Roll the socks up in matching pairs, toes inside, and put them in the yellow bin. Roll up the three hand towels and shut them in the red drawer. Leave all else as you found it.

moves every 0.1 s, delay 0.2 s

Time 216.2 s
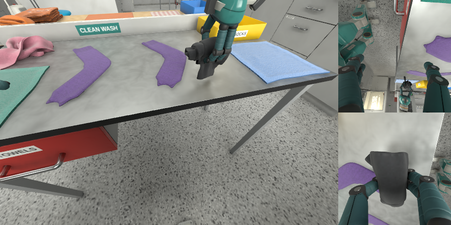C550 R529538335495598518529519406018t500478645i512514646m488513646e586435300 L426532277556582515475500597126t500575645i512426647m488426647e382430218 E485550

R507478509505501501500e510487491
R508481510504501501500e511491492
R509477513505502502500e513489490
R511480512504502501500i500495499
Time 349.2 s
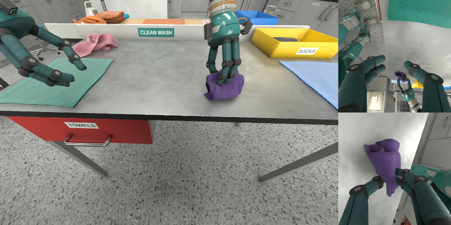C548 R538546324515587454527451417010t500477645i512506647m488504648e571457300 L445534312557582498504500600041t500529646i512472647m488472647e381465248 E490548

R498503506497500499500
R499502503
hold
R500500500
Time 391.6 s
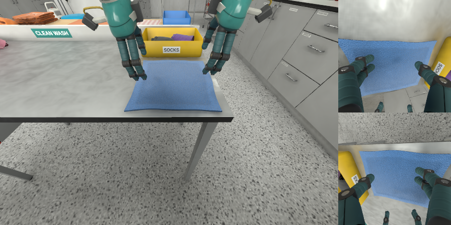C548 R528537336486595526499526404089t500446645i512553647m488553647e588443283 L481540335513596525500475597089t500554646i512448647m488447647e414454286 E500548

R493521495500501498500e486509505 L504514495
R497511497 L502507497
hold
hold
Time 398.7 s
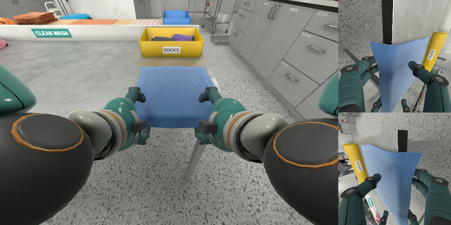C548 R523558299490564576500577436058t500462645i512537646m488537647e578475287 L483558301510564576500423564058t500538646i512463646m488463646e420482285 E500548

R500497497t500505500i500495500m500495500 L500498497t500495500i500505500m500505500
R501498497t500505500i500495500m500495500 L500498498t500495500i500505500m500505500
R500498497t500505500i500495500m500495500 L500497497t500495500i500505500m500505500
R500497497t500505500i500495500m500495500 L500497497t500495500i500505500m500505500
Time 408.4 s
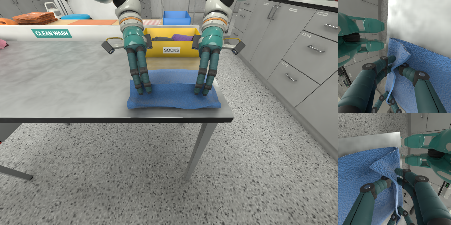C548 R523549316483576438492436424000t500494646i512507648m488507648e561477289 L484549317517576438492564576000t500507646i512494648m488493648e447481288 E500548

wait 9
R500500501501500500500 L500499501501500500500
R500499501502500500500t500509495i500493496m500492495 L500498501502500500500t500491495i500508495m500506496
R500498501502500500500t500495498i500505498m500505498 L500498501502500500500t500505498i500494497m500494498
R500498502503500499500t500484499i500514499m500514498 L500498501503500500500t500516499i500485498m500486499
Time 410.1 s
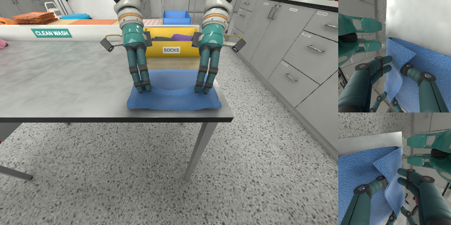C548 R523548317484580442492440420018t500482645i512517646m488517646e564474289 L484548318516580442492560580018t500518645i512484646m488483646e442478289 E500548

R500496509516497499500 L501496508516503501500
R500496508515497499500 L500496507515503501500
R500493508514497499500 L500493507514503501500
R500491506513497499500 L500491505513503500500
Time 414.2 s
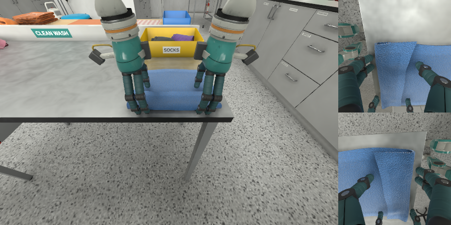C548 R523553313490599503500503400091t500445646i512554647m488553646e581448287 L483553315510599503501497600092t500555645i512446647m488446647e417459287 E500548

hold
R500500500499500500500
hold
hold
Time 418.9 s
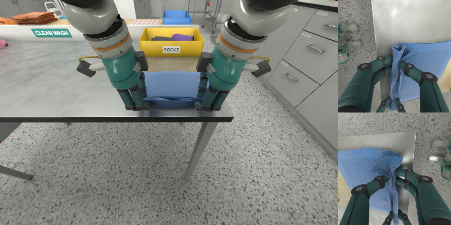C548 R523552307490597523500523403013t500481645i512512646m488511646e580442286 L483553308511597523500477597011t500518644i512489646m488490645e415455286 E500548

R500500494t500496500i500505500m500506500 L500500494t500504500i500495500
R500500495t500499500m500501500 L500500495t500501500m500499500
R500500495 L500499494
R500499494 L500499494
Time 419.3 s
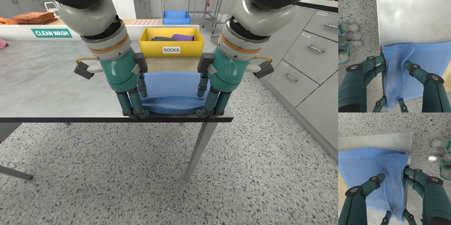C548 R523552305490597523500523403043t500469646i512529647m488530647e580441286 L483553306511597523500477597042t500530645i512471647m488471647e414455286 E500548

R500499494 L500499494
R500500493 L500500493
R500500492 L500501492
R500501491504500500500 L500501492504500500500
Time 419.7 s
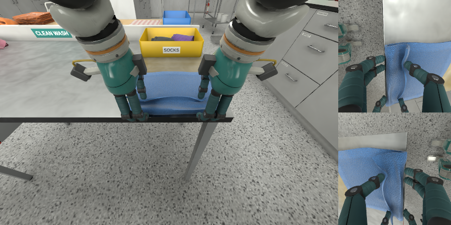C548 R523552302490597523500523403042t500469646i512529647m488529647e580441286 L483552304511597523500477597042t500530645i512471646m488471646e414455286 E500548

R500501492509500500500 L500501491508500500500
R500502492511500500500 L500502492510500500500
R500501494511500500500 L500502493511500500500
R499502494511500500500 L500503494511500500500
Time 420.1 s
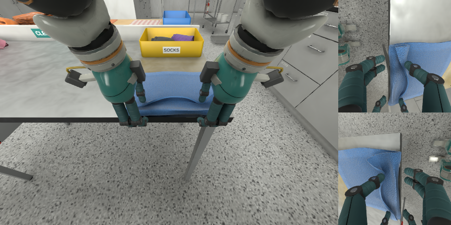C548 R523552299490596526500527404042t500469646i512529647m488529647e581444286 L483552301511596527500473596042t500530645i512471646m488471646e414457286 E500548

R499503495511500500500 L500503495511500500500
R499503495511500501500 L500503495511500500500
R500504495511500500500 L500504495511500500500
R501505495511500500500 L500505496511499500500
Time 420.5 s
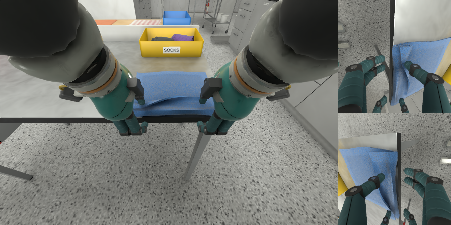C548 R523553296490589544500544410042t500469646i512529647m488529647e581450287 L483553298511589543500456590042t500530645i512471646m488471646e414462286 E500548

R500504496510500500500 L500505497510499500500e509514502
R500503498 L500503498
R500501499502500500500
hold
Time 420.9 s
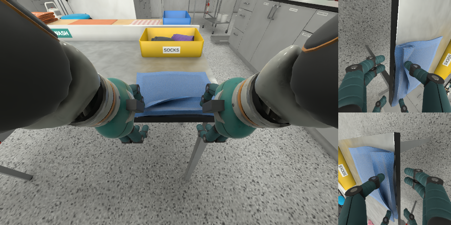C548 R523554295490581557500558418042t500469646i512529647m488529647e579459288 L483555297511581557499442582042t500530645i512471646m488471646e417469287 E500548

hold
hold
R500494501497500500500 L500493501498501500500
R500486502493500500500 L500486502495501501500
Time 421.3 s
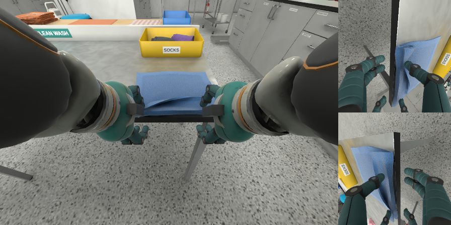C548 R523555295490580559500559419042t500469646i512529647m488529647e579460288 L483555296511581558499442581042t500530645i512471646m488471646e418470287 E500548

R500479505490500500500 L500479504491500501500
R500478507488500500500 L500477506488500500500
R500476513487500500500 L500476512488500500500
R500478519488500500500 L500478518488500500500
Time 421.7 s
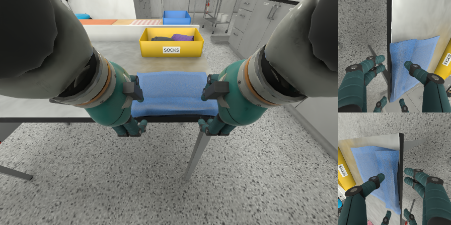C548 R523548296490586550500550413042t500469646i512529647m488529647e581452287 L483549297510586550500450586042t500530645i512471646m488471646e416462287 E500548

R500482524489500500500 L500482524489501500500
R500487526489500500500 L500486528490501500500
R500493527493500500500 L501493528493500500500
R500498528496500500500 L501498528496499499500
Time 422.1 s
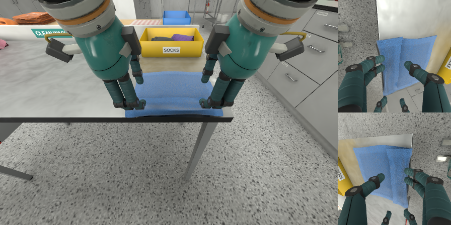C548 R523540304490593534500534406042t500469646i512529647m488529647e584436283 L483540306510593535501465594042t500530645i512471646m488471646e413449285 E500548

R500502528497500500500 L500502528497500500500
R500503529498500500500e491502503 L500503529498500500500
R501504528498500499500 L500504528498500500500
R501505527498500500500 L500505528
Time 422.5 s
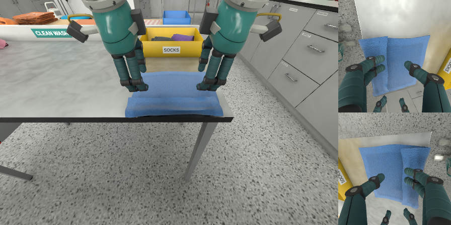C548 R522539316489595528499528404042t500469646i512529647m488529647e582433283 L483539318510595528501472596042t500530645i512471646m488471646e414447285 E500548

R500509525498500500500 L500508526499500500500
R501512523 L500511524
R500517519 L500516520
R500521514 L500522514500500500500
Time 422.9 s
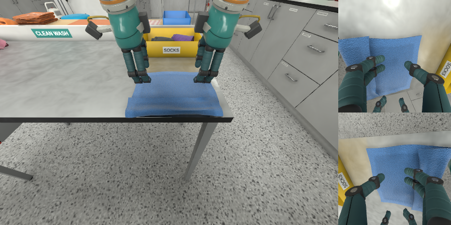C548 R523542328490596525500525403042t500469646i512529647m488529647e578437285 L483542330510596526501474597042t500530645i512471646m488471646e417450286 E500548

R500519507 L500520507e507511503
R500515502 L500515502
R501508500 L500507500
R500503500
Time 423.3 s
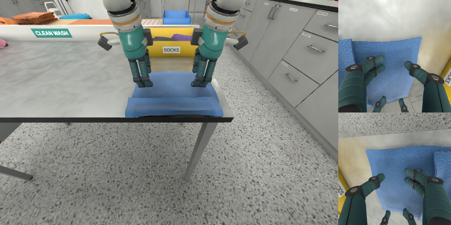C548 R523550333490596525500525403042t500469646i512529647m488529647e576445287 L483551335510596526501474597042t500530645i512471646m488471646e421457288 E500548

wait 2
L500501500
hold
R500501499 L500501500
R500501497 L500501497
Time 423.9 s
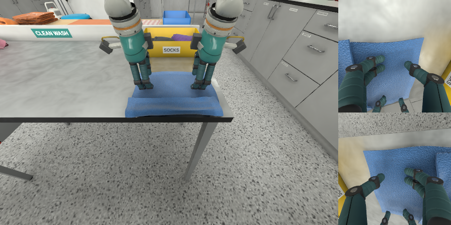C548 R523552333490596526500526403042t500469646i512529646m488529647e576447288 L483552335510596526501474597042t500530645i512471646m488471646e421458288 E500548

R500501493i500501500 L500502493
R500501489 L500502489
R500502486 L500502485
R500502485i500502501 L500502484i500498501
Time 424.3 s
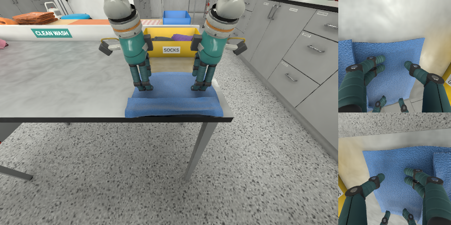C548 R523552331490596526500526403042t500469646i512528646m488529647e576446288 L483552333510596526501474597041t500530645i512472646m488471646e421458288 E500548

R500503485i500503501 L500503485i500497501
R500504485 L500503485
R500504485 L500504484i500495502m500499501
R501504484i500506502 L500504484i500494502m500498501
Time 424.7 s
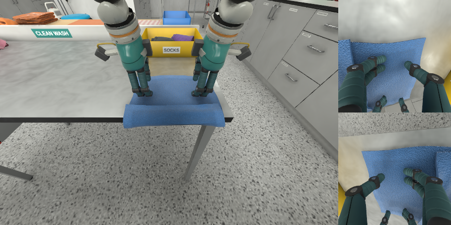C548 R522552325490596526500526403040t500469646i512526646m488528647e577445287 L484553326510596526501474596040t500530645i512475646m488472646e419457288 E500548

R501504484i500507502m500502500 L500504484i500492502
R501504488i500509503 L500505487i500490502
R500504491i500510503m500504501 L499505490i500489503m500496501
Ri500512503 Li500488503
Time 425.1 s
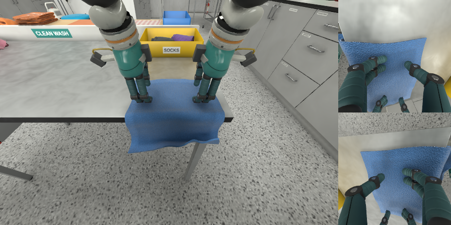C548 R522553318490596525500525403039t500469646i512524645m488527646e578444287 L484553320510596526501474596039t500530645i512476645m488473646e418456287 E500548

Ri500513503m500505501 Li500487503m500495501
Ri500514503 Li500486503
Ri500515503m500505501 Li500485503m500494501
R501504499i500516503m500505501 Li500484503m500494501
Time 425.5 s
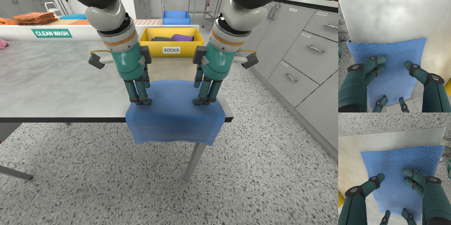C548 R522553317490596525500525403039t500469646i512524645m488527646e578444287 L484553318510596526501474596038t500530645i512476645m488473646e417456287 E500548

Ri500516503 L499505499i500483503m500494501
Ri500517503m500505501 Li500483503m500494501
Ri500517503 Li500483503
Ri500517503 Li500483503
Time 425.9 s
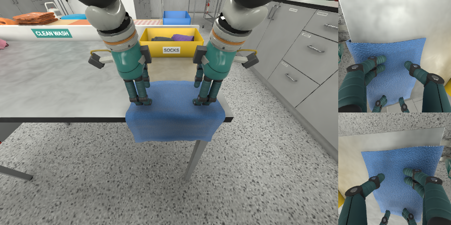C548 R522553317490596525500525403040t500469646i512526646m488528646e578444287 L484553318510596526501474597040t500530645i512474645m488472646e417456287 E500548

Ri500517503m500504501 Li500483503
Ri500517503 Li500482503
Ri500518503
Rm500503501
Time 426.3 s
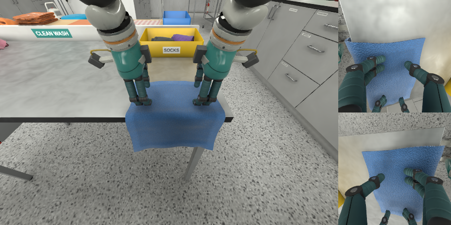C548 R522552317490596525500525403042t500469646i512527646m488530647e578444287 L484553318510596526501474597042t500530645i512473646m488470647e417456287 E500548

Li500482503
Lm500497501
Ri500518503m500502501 Li500482503
Li500482503m500498501
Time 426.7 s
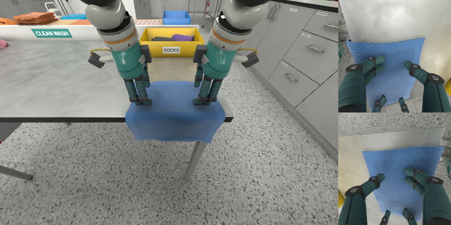C548 R522552317490596525500525403043t500469646i512528646m488530647e578444287 L484553318510596526501474597042t500530645i512472646m488470647e417456287 E500548

Ri500518502m500501500 Li500482503
Ri500518502m500501500 Li500482503
Lm500499500
Rm500501500 Li500482503
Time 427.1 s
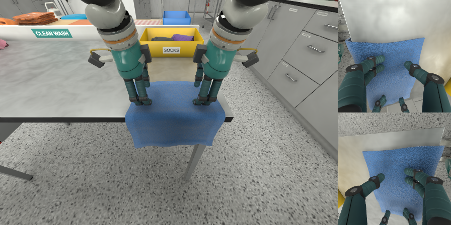C548 R522552317490596525500525403043t500469646i512529647m488530647e578443287 L484553319510596526501474597043t500530645i512471646m488470647e417456287 E500548

hold
hold
Rm500500499 Li500481503
Rm500499500 Lm500499500
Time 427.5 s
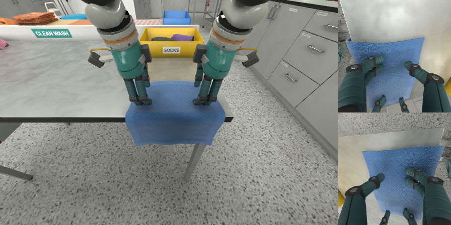C548 R522552317490596525500525403043t500469646i512529647m488530647e578443287 L484553319510596526501474597043t500530645i512471647m488470647e417456287 E500548

Lm500501500
hold
hold
hold
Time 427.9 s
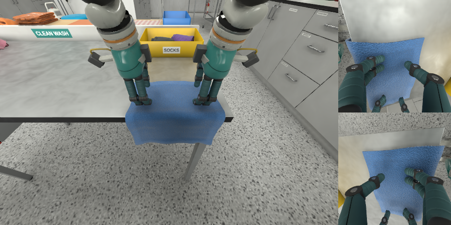C548 R522552317490596525500525403043t500469646i512529647m488530647e578443287 L484552319510596526501474597043t500530645i512471647m488470647e417456287 E500548

hold
hold
hold
R501506503 L498507502
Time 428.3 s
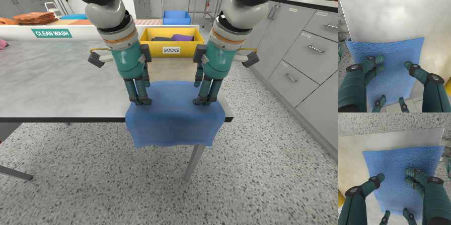C548 R522552317490596525500525403043t500469646i512529647m488530647e578443287 L484552319510596526501474597043t500530645i512471647m488470647e417456287 E500548

R502506508m500499500 L498507507i500482502m500501499
R502507513 L498507513
R502507518i500512502 L498508518m500501500
R502508521i500507502 L498509521i500491501
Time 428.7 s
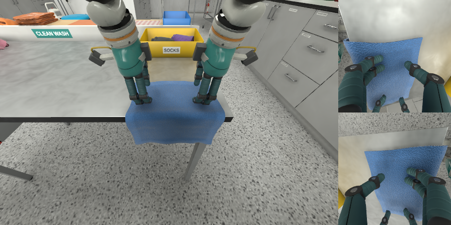C548 R522552318490596525500525403045t500469646i512534647m488529647e578443287 L484552320510596525501474597044t500530645i512467647m488470647e417456287 E500548

R502509522i500502502 L498510522i500498502
R503510523i500497502 L498510522i500503502
R503510523i500495502 L498510523i500507502
R502509522i500493502 L498510523i500509502
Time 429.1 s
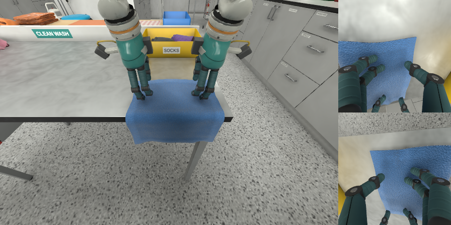C547 R522551325490597524500524403049t500469646i512542647m488529647e577445288 L484552327510597524501476597050t500530645i512455647m488471647e419457288 E500548

R502509522i500493502 L498510522i500509502
R502508522i500494502 L498509522i500508502
R502508521i500496502e494510502 L498508522i500505501
R501507521i500498501e494510502 L498508521i500503501
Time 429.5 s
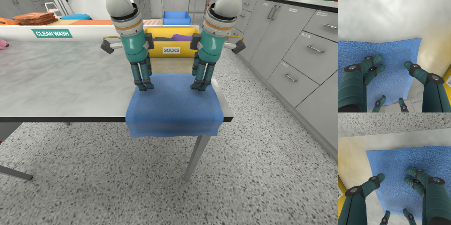C548 R523552334490597524500524403044t500469646i512532647m488529647e576448288 L484552336510597524501476597043t500530645i512468647m488471647e421459289 E500548

R501507520501500500500i500501501e495511502 L499507520i500500501
R501507516i500503501e496511502 L499507516i500498501
R501506512m500501500e497508501 L499506512i500496501m500499500
R501506507i500505501 L499506507i500495501
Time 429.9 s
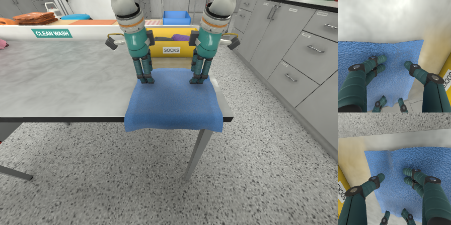C548 R523552341490596525500525403040t500469646i512525647m488528647e574452289 L484553343510596525501475597040t500530645i512475647m488472647e424462289 E500548

R501506504i500506501 Li500494501
Ri500506501 Li500494501
Ri500506501 Li500494501m500499500
Li500493501
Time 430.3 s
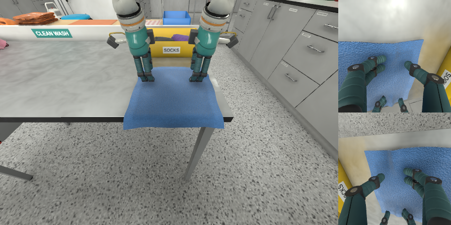C548 R523552345490596525500525403041t500469646i512527647m488529647e574453289 L483553346510596526501474597040t500530645i512474646m488471647e426463290 E500548

Ri500506501 Li500493502m500499500
hold
Li500493502
Ri500506502 Li500492502
